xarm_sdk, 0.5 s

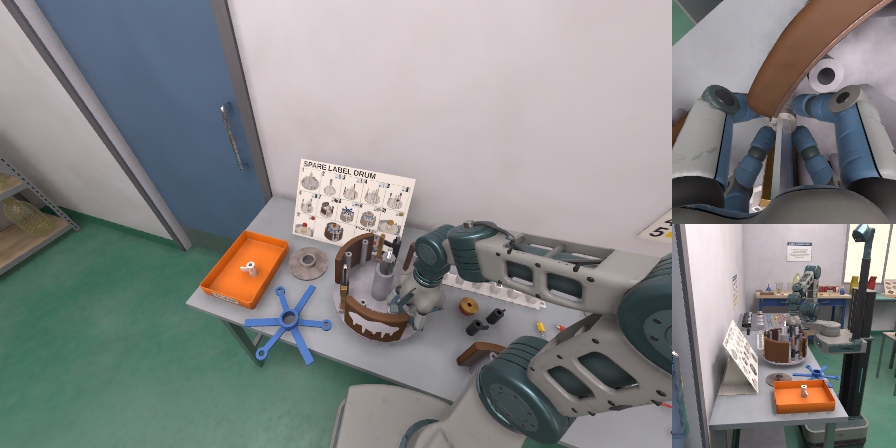R 354 76 120, -1 -1 -100, 98 18 -1, 30, tips 0 -24 157, 25 0 157, 0 24 158, -25 0 157. Base. Camera 18 186 740, 68 20 -71, 28 -96 0
arm.set_servo_cartesian([354.1, 76.4, 120.1, -179.4, 0.3, 100.5])
arm.set_gripper_position(157)
arm.move_thumb(0.0, -24.3, 157.2)
arm.move_index(24.7, 0.0, 157.4)
arm.move_middle(0.0, 24.5, 157.7)
arm.move_ring(-25.2, 0.0, 157.4)
base.move(0.0, 0.0, 0.0)

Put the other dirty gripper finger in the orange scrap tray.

arm.set_servo_cartesian([354.2, 77.0, 113.9, -179.7, 0.1, 100.6])
arm.set_gripper_position(23)
arm.move_thumb(0.0, -9.2, 151.1)
arm.move_index(1.6, 0.0, 146.8)
arm.move_middle(0.0, 0.7, 146.6)
arm.move_ring(-2.0, 0.0, 146.6)
